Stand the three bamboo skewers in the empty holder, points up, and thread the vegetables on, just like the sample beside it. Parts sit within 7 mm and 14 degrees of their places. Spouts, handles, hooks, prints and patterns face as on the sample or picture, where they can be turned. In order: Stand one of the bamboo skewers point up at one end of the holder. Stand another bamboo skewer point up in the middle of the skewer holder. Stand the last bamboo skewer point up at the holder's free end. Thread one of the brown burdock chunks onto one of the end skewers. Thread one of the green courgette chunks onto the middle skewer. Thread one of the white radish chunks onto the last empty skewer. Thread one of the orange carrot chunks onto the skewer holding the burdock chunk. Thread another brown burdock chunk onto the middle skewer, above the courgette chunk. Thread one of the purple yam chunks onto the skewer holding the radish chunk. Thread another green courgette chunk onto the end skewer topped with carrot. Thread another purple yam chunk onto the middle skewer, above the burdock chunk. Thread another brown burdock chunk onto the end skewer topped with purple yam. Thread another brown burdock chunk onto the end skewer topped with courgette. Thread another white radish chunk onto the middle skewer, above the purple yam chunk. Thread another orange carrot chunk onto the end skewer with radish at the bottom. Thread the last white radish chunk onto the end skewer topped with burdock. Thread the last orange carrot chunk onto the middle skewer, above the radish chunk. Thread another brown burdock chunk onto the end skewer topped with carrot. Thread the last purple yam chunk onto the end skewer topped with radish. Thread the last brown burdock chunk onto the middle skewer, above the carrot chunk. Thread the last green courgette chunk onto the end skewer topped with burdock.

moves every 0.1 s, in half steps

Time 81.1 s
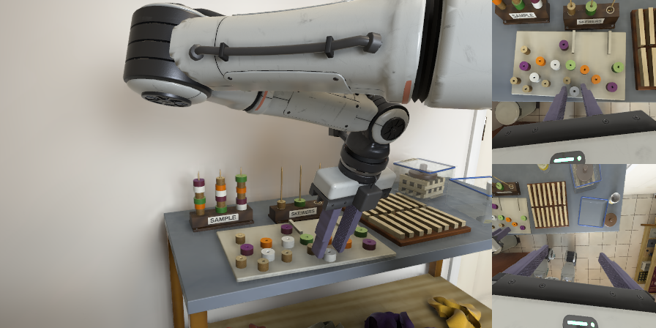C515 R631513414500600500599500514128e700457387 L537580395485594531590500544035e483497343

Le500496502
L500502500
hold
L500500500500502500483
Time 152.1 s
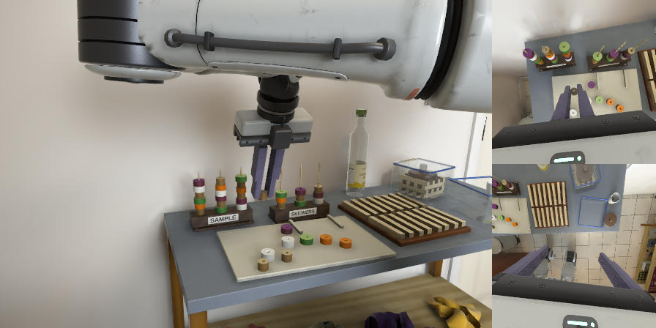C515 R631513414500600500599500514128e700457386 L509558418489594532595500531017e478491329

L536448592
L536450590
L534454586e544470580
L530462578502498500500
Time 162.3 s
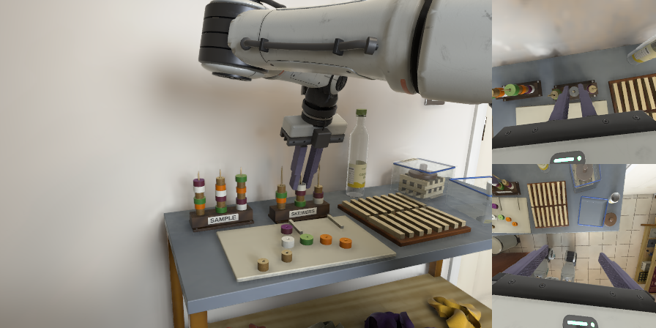C515 R631513413500600500599500514128e700457386 L532566447489594533595500531022e498492364

hold
hold
L498528492494500500500
L500506498498500500512
L500502500500500500500
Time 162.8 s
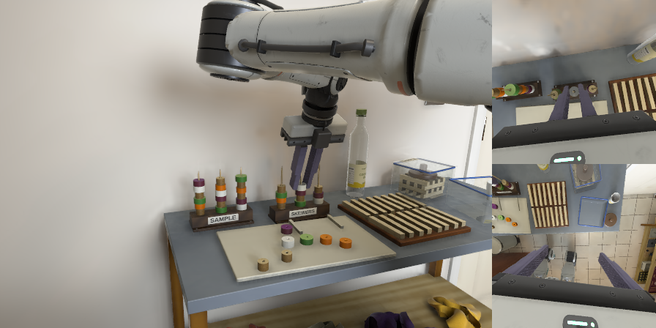C515 R631514414500600500599500514128e700457386 L532566447488594533595500531022e498492363

hold
hold
L500502500
hold
L500498498
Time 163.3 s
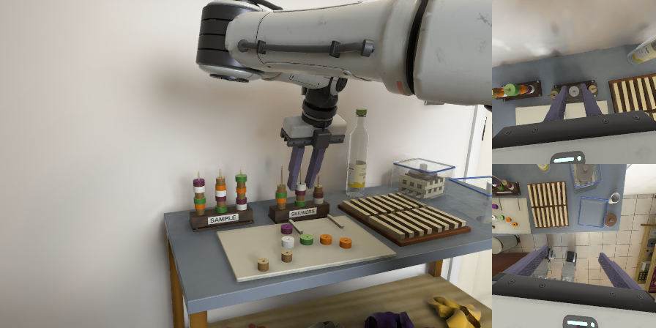C515 R631513414500600500599500514128e700457386 L532567447488594533595500531034e497492363

L504498490
L508498478
L516500456500498500500e486492484
L524504436500494500500e482488478
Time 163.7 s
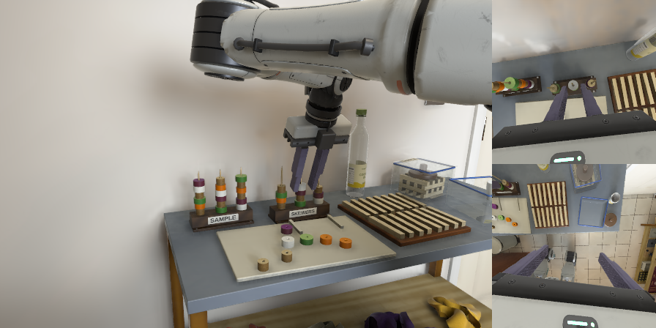C515 R631513414500600500599500514128e700457386 L534566442488594533595500532034e495491361

L530512422498488500500
L536520412498484498500
L540524410498480498500
L538524412498478500500
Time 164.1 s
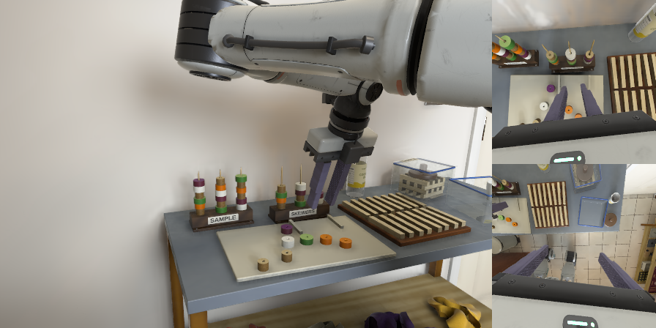C515 R631513413500600500599500514128e700457386 L541570423485594532591500543034e492491357

L534520420498480500500e502504504
L530518430498484500500e504502506
L522514450498488498500
L514508470498492498500
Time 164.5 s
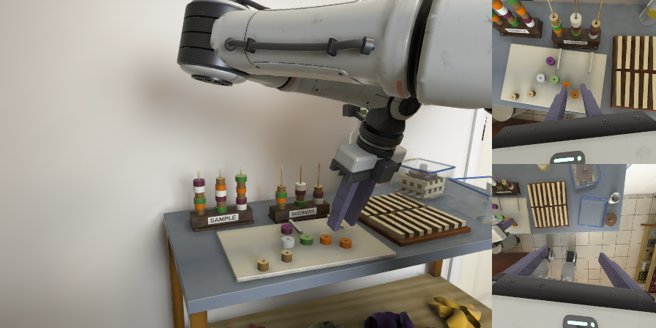C515 R631514413500600500599500514128e700458386 L547574408481594529585500553034e493493358

L506504486
L502502496
hold
hold
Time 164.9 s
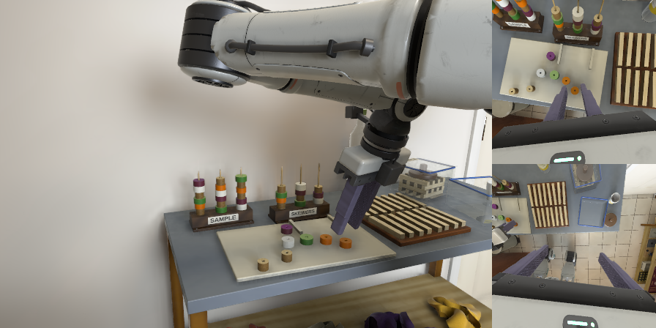C515 R631513414500600500599500514128e700457386 L548574407482594528584500555034e493493359

L500508502
L500518502500498502500
L500526500
L502530500
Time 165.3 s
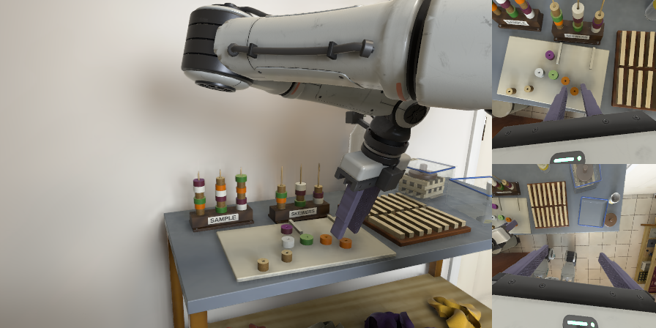C515 R631513414500600500599500514128e700457386 L548577407480594528583501555034e494495360

L500526500
L500518500
L500510500
hold
